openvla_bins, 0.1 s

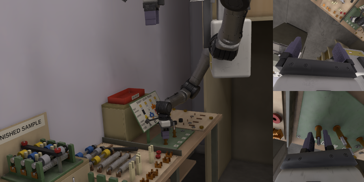R 169 262 1839, 7 97 23, -9 -23 97, 28. L 61 -266 1195, 7 97 24, 17 -24 95, 94. Base. Camera 756, -7 -97 -23

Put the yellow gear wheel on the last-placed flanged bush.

129 115 128 128 128 128 77 128 128 128 128 128 128 255 128 128 128
